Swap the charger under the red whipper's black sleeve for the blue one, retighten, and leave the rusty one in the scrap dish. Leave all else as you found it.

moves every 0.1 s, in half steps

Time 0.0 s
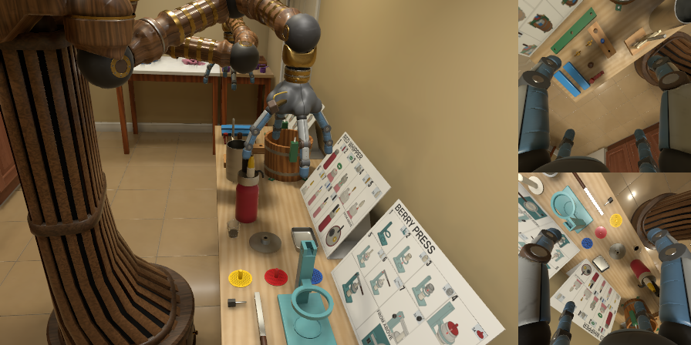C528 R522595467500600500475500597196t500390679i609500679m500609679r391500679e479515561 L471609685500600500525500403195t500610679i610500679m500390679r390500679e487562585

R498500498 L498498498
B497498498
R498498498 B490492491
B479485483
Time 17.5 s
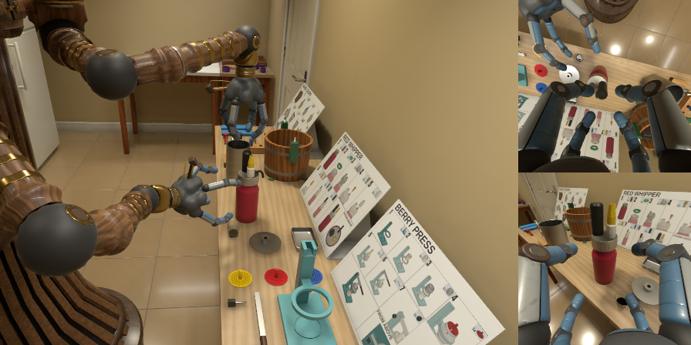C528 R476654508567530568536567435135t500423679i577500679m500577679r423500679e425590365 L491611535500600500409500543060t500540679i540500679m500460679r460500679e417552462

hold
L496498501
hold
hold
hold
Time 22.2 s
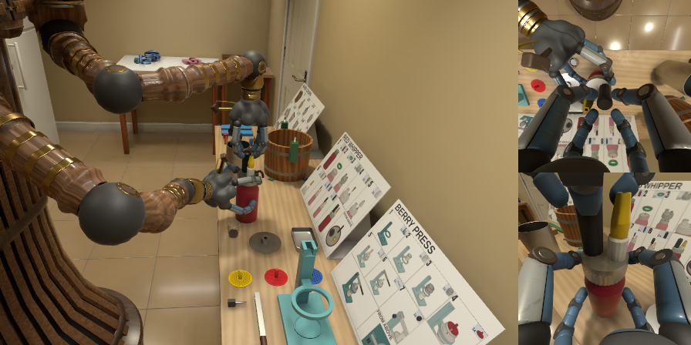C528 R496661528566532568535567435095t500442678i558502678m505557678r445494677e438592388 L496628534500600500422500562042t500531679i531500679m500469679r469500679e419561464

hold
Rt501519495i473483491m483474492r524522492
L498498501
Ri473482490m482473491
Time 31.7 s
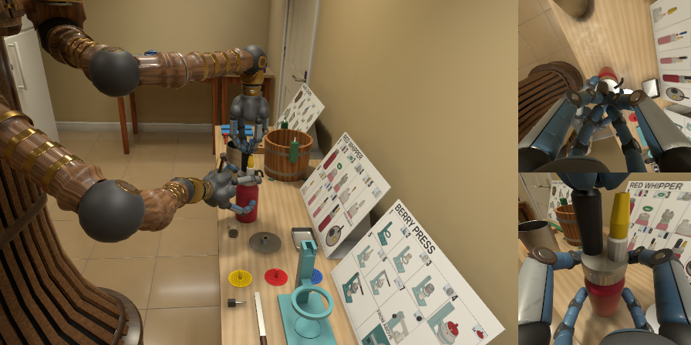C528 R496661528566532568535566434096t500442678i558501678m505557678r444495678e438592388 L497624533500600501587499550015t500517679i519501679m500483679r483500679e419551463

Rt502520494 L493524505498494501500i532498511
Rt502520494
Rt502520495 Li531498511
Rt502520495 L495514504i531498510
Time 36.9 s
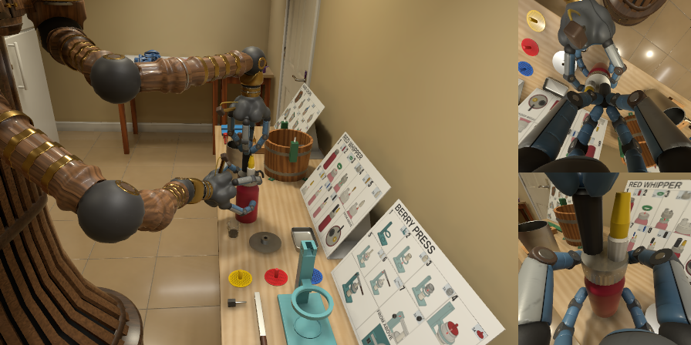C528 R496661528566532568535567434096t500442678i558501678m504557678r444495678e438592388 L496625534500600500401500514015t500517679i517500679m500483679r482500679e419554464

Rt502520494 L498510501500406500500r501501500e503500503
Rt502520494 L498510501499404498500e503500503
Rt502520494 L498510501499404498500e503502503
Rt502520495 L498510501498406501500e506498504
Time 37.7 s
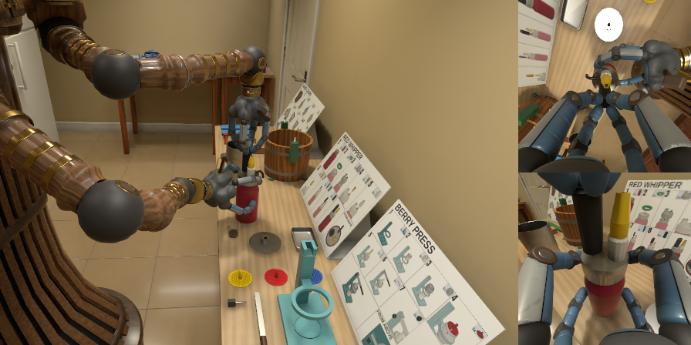C528 R496661528566532568535567434096t500442678i558501678m504557678r444495678e438592388 L496625534500600500482500402015t500517679i517500679m500483679r482500679e419552464

Rt502520494 L498510501500406500500i499500500e503504503
Rt502520494 L498510501500404500500r502501500e503504503
Rt502520495 L496508501500404500500e503504503
Rt502520495 L496508501500406500500m500501500e503504503
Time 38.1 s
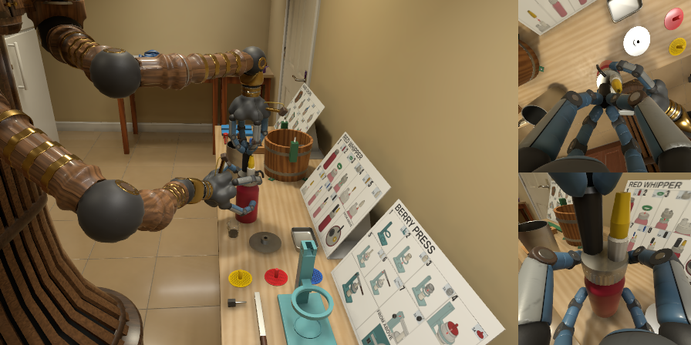C528 R496661528566533568535567434096t500442678i558501678m504557678r444495678e437592388 L496625534500600500551500414016t500517679i517500679m500482679r483499679e419551464

Rt502520494 L498510501500406500500e503498501
Rt502520494e497518497 L498510501500404500500m500502500r501502499e503500503
Rt502520495 L498508501500404500500e503504503
Rt502520495 L499510503500406500500r501503499e503506503
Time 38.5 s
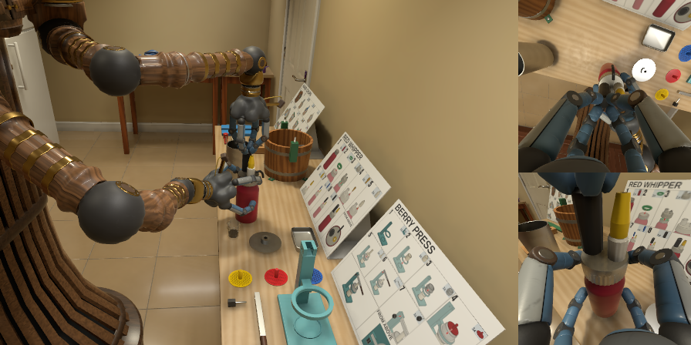C528 R496661528566533568535567434096t500442678i558501678m504557678r444495678e438592388 L496625534500600500592500461016t500518679i518500679m501482679r483499679e419550464

Rt502520495 L496510501500406500500m499502500e503506503
Rt502520494 L496510501500404500500r502503500e503506503
Rt502520494 L498510501500404500500e503500501
Rt502520494 L498510501500424500500t500499500
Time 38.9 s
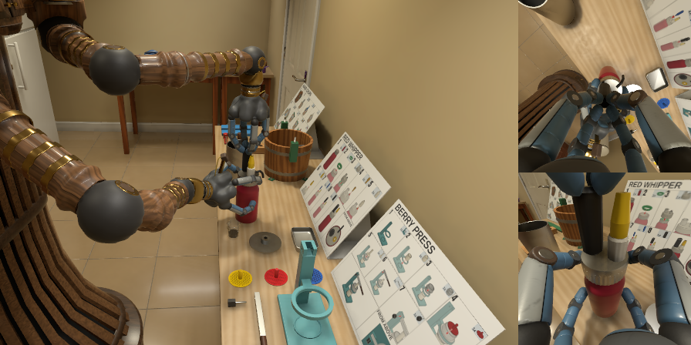C528 R496661528566532568535567434096t500442678i558501678m505557678r444494678e438592388 L496625534500600500592500540016t500518679i518501679m501483679r483500679e419549464

Rt502520495 L498510501500462500500
Rt502520495 L499510503500488500500m498501499
Rt502520495
Rt502520494
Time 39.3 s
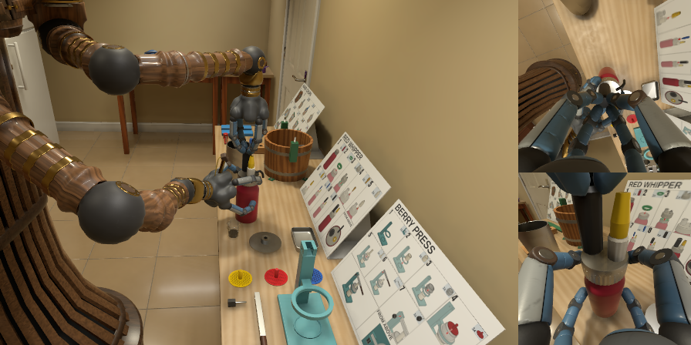C528 R496661528566533568535567434096t500442678i558501678m504557678r444495678e438592388 L496625534500600500584500555016t500518679i518501679m500483679r483500679e419549463

Rt502520494 L498506501i498499499
Rt502520494 L498496501
Rt502520495 L499490503498516501500i498498499
Rt502520495 L499492503498554501500t500498499r501502499
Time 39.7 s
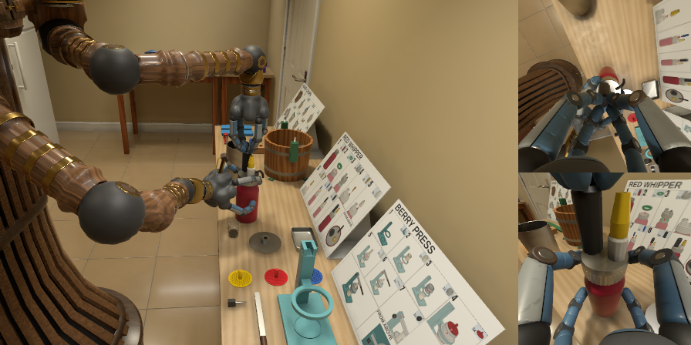C528 R496661528566533568535567434096t500442678i558501678m505557678r444495678e438592388 L496624534500600500587500550015t500517679i517500679m499483679r484502679e419549464

Rt502520494 L497496503500582500500t500499500i499500500m501500500r499499500e505498502
Rt502520494 L496500501499592498500t500501500i501501500r499498500
Rt502520494 L496500501499594498500t500501500e503500501
Rt502520495 L497500503500592500500
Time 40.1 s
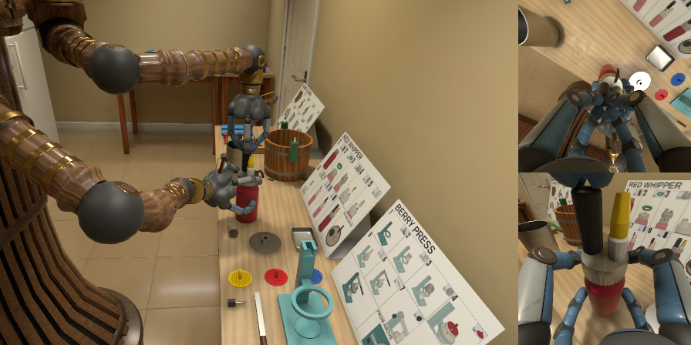C528 R496661528566532568535567434096t500442678i558501678m505557678r444495678e438592388 L496624534500600500599500484014t500517679i517500678m500483678r483500679e419549463

Rt502520495 L499498503500592500500
Rt502520494 L499500503500592500500e506502504
Rt502520494 L499500503500592500500
Rt502520494 L499498503500592500500
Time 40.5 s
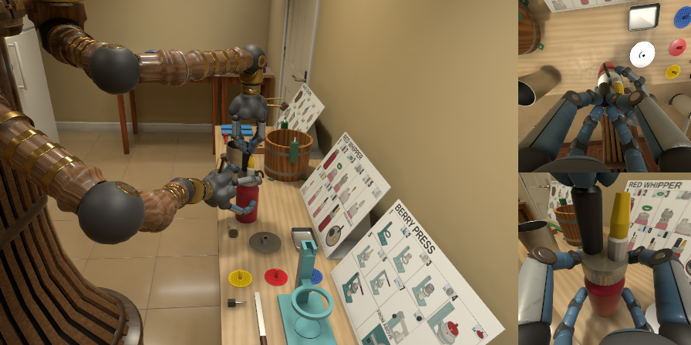C528 R496661528566532568535567434096t500442678i558501678m504557678r444495678e438592388 L496624534500600500564500423014t500517679i517500678m500483678r483500679e419549463

Rt502520495 L497500503498592501500e506500504
Rt502520495 L497500503498592501500
Rt502520494 L499498503500592500500
Rt502520494 L499498503500592500500e506500504
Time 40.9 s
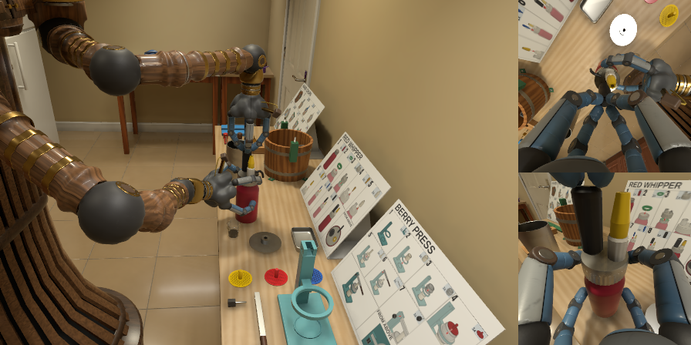C528 R496661528566532568535567434096t500442678i558501678m504557678r444495678e438592388 L496624534500600500497500400014t500517679i517500678m500483678r483500679e419550463

Rt502520494 L498500501498592501500
Rt502520495 L499500503500592500500
Rt502520495 L497500503499592498500e503506503
Rt502520495 L496498501498592501500
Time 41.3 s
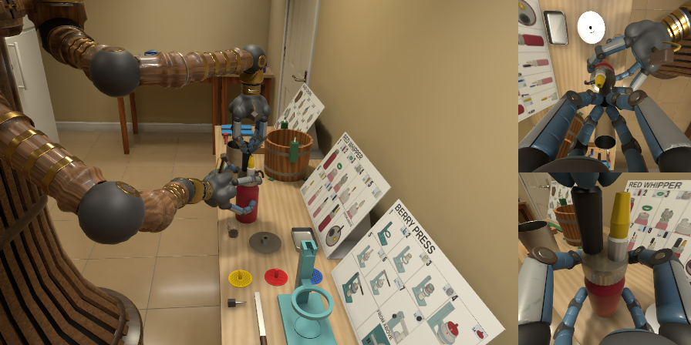C528 R496661528566532568535567434096t500442678i558501678m504557678r444495678e438592388 L496624534500600500439500421014t500517679i517500678m500483678r483500679e419550463

Rt502520494 L499498503500594500500e506498504
Rt502520494 L499500503500594500500
Rt502520494 L499498503500592500500
Rt502520495 L499500503500592500500e507506506
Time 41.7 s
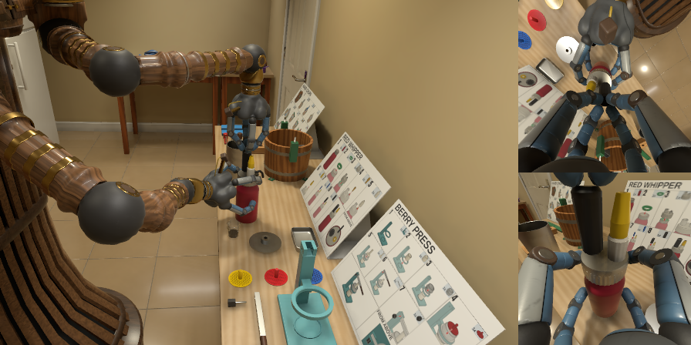C528 R496661528566532568535567434096t500442678i558501678m504557678r444495678e438592388 L496623534500600500402500481014t500517679i517500678m500483678r483500679e419551463

Rt502520495 L496500501500592500500
Rt502520494 L496500501500592500500e507504506
Rt502520494 L497500503500592500500
Rt502520494 L499498503500592500500e506498504
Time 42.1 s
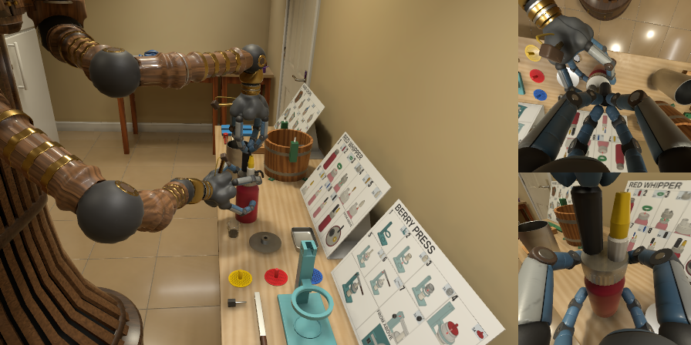C528 R496661528566532568535567434096t500442678i558501678m505557678r444495678e437592388 L496623534500600500419500558014t500517679i517500678m500483678r483500679e419551463

Rt502520495 L499500503500592500500
Rt502520495 L499498503500592500500
Rt502520495 L497498503500592500500e507506506
Rt502520494 L496500501498592501500
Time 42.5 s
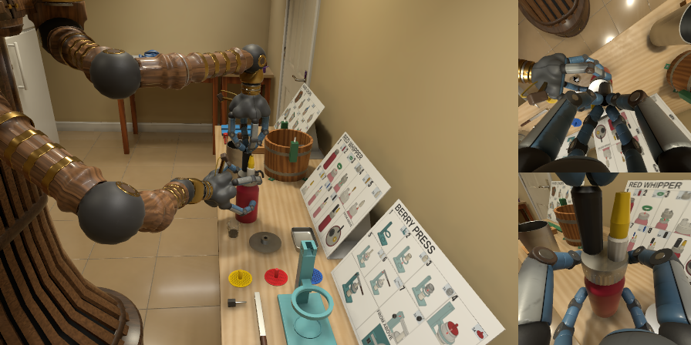C528 R496661528566532568535567434096t500442678i558501678m504557678r444494678e438592388 L496623534500600500469500595014t500517679i517500678m500483678r483500679e419551463

Rt502520494 L498500501500592500500e507504506
Rt502520494 L499500503500592500500
Rt502520495 L497502503499580498500e503506503
Rt502520495 L497512503499544498500
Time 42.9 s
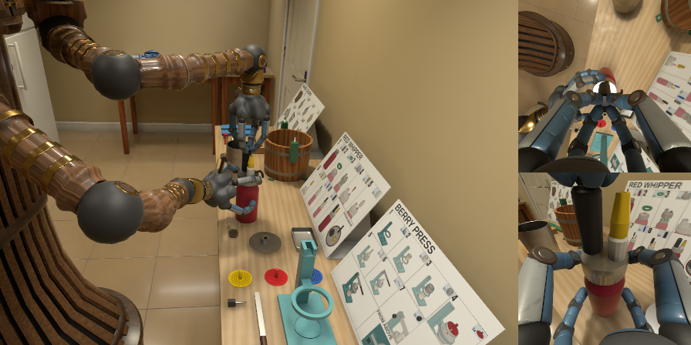C528 R496661528566532568535567434096t500442678i558501678m505557678r444495678e437592388 L496624534500600500544500590014t500517679i517500678m500483678r483500679e419552464

Rt502520495 L498516501500502500500
Rt502520494 L498512501500454500500i500500501
Rt502520494 L499512503500418500500m500499501e506498504
Rt502520494 L499512503500406500500e506496504
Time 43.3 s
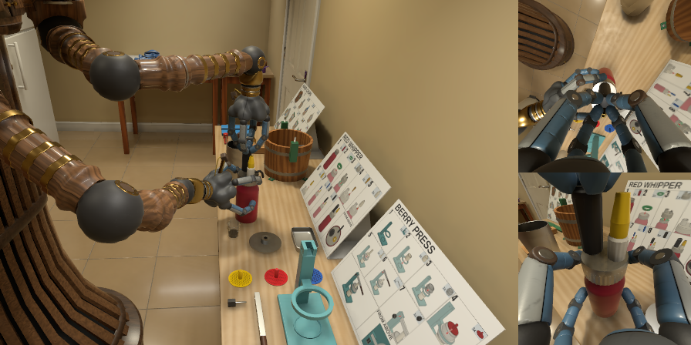C528 R496661528566532568535567434096t500442678i558501678m505557678r444494678e437592388 L496625534500600500518500598015t500517679i518501679m501483678r483499679e419552464

Rt502520494 L498510501500404500500r499501500e503504503
Rt502520494 L498510501500404500500e503504503
Rt502520495 L498510501498406501500i499498500e507504506
Rt502520495 L498510501498406501500m499499501r499501501e506504504
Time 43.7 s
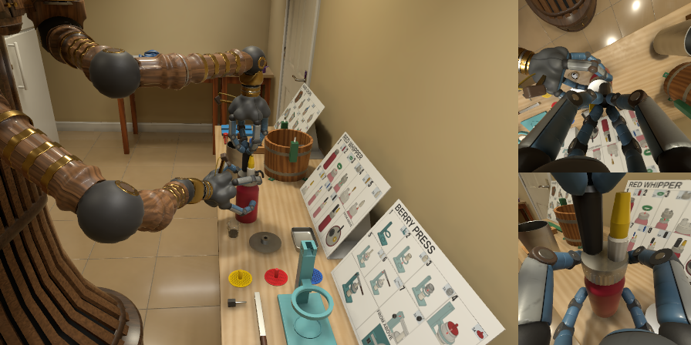C528 R496661528566532568535567434096t500442678i558501678m504557678r444495678e437592388 L496625534500600500449500586015t500517679i518501679m500483679r483500678e419551464

Rt502520494 L499510503500404500500e503504503
Rt502520494 L496508501500404500500m499498501e503504503
Rt502520494 L498510501500406500500i499498500e503502503
Rt502520495 L498510501500406500500e503500501
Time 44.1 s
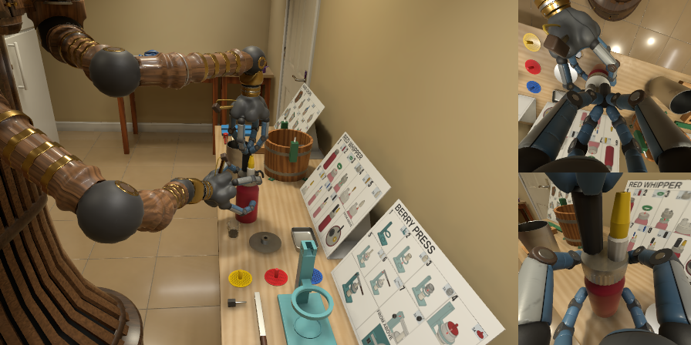C528 R496661528566532568535567434096t500442678i558501678m504557678r444495678e437592388 L496625534500600500405500530015t500518679i517500679m500483679r482500679e419551464

Rt502520494 L499510503500404500500t500499501e503500503
Rt502520494 L498508501498404501500r500501501e507508506
Rt502520494 L499510503500406500500r501501500e503508503
Rt502520495 L496510501500406500500e503500501
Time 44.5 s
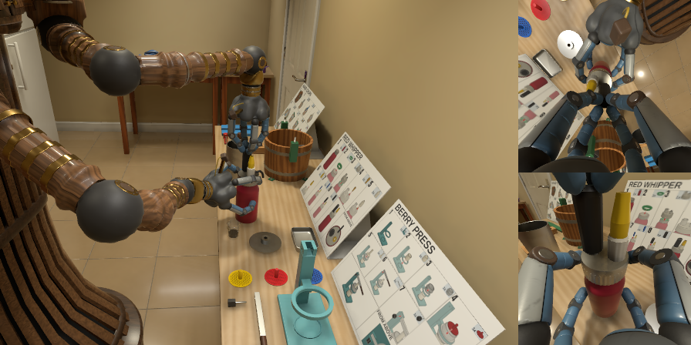C528 R496661528566533568535567434096t500442678i558501678m505557678r444495678e437592388 L496625534500600500405500468015t500517679i517500679m499482679r482500679e419550464

Rt502520495 L498510501499404498500m501500500e503504503
Rt502520494 L499510503500404500500e503508503
Rt502520494 L499510503500406500500t500501500e503506503
Rt502520494 L499510503500406500500e503502501
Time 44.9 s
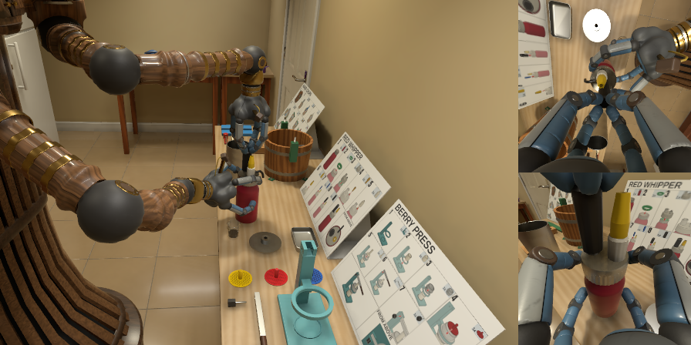C528 R496661528566533568535567434096t500442678i558501678m505557678r444495678e437592388 L496625534500600500458500409015t500517679i517499679m500482679r482499679e419549464

Rt502520494 L498510501500404500500e503504503
Rt502520494 L498510501500404500500t500501500m500501500r502502500e503508503
Rt502520494 L499510503500406500500e503502501
Rt502520495 L496510501499406498500i500500499e504504505
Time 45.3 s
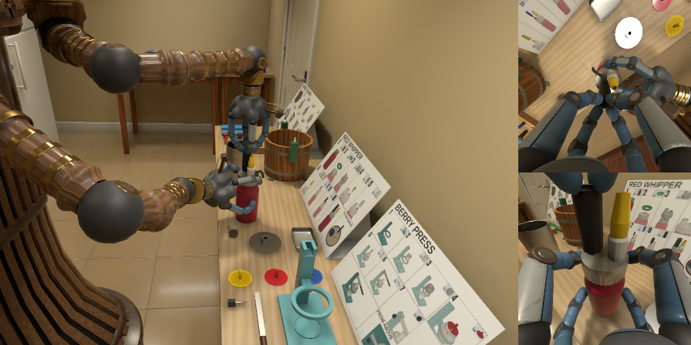C528 R496661528566533568535567434096t500442678i558501678m505557678r444495678e438592388 L496625534500600500528500404016t500517679i517499679m500482679r482499680e419548464

Rt502520495 L496510501499404498500r502502499e503510503
Rt502520494 L498510501500404500500e503504501
Rt502520494 L498510501500406500500m500502500r501503499e503504503
Rt502520494 L499508503500406500500i498500500m499502499e506506504
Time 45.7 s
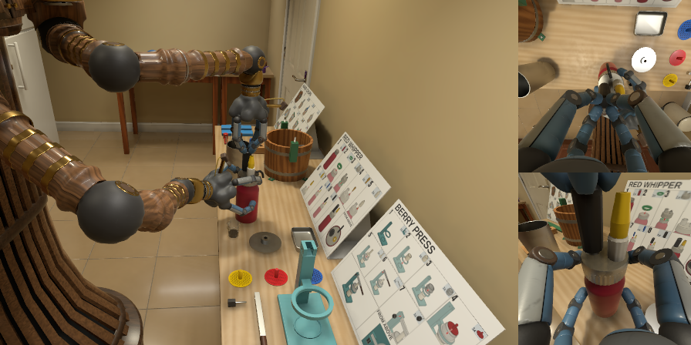C528 R496661528566532568535567434096t500442678i558501678m505557678r444495678e438592388 L496625534500600500584500446016t500517679i518500679m501482679r483499679e419548464

Rt502520494 L499508503500404500500e503508503
Rt502520494 L498510501500404500500i498499500e503508503
Rt502520494 L498508501500406500500e503506501
Rt502520494 L498508501500406500500e504506505
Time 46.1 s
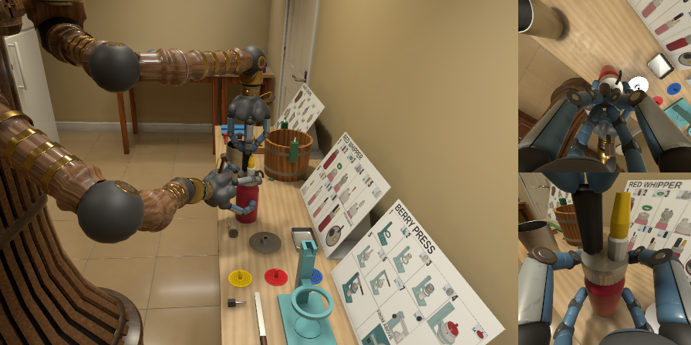C528 R496661528566533568535567434096t500442678i558501678m505557678r444495678e438592388 L496625534500600500599500515016t500518679i518500679m501482679r483500679e419548464

Rt502520494 L499508503500412500500e506506504
Rt502520494 L499510503500444500500m498502499
Rt502520495 Li498499499
Rt502520494 Lm498502500
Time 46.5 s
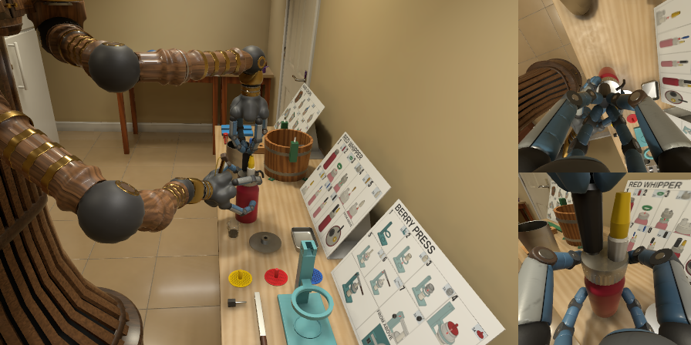C528 R496661528566533568535567434096t500442678i558501678m504557678r444495678e438592388 L496625534500600500584500554016t500518679i518500679m500483679r483500679e419548463

Rt502520494 Lt500499500i497499499
Rt502520494 L498508501
Rt502520494 L498498501
Rt502520494 L499490503498504501500
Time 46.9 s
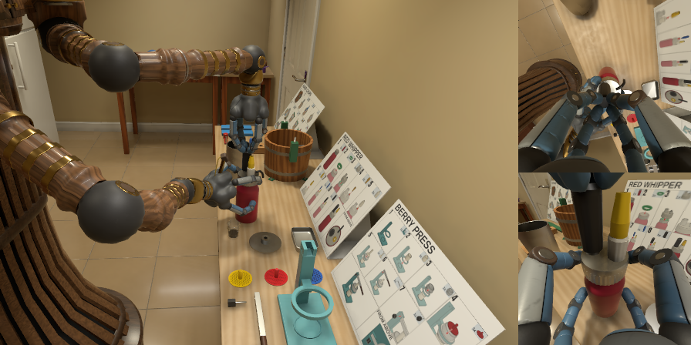C528 R496661528566533568535567434096t500442678i558501678m505557678r444495678e438592388 L496624534500600500584500554015t500518679i517500679m499483679r483502679e419548463

Rt502520494 L499492503498538501500m499502499
Rt502520495 L498496501500574500500i499500500m500501499r500499500e503496503
Rt502520494 L498498501500590500500i501500500m501499500r500498500
Rt502520494 L496498501499592498500
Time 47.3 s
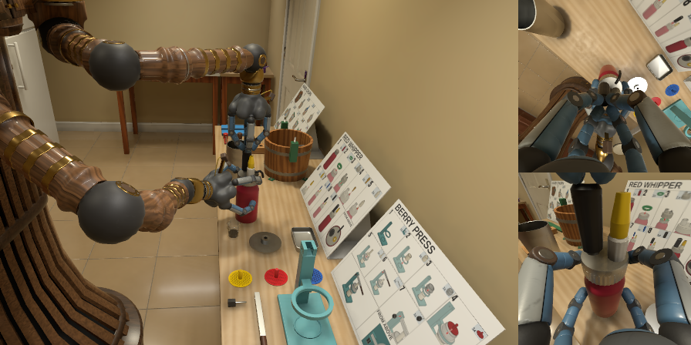C528 R496661528566532568535567434096t500442678i558501678m505557678r444495678e438592388 L496623534500600500600500500014t500517679i516499678m499484679r483501679e419547464

Rt502520494 L497500503499592498500i502501500e507498506
Rt502520494 L499500503500592500500
Rt502520494 L499498503500592500500
Rt502520494 L497498503500592500500e506504504
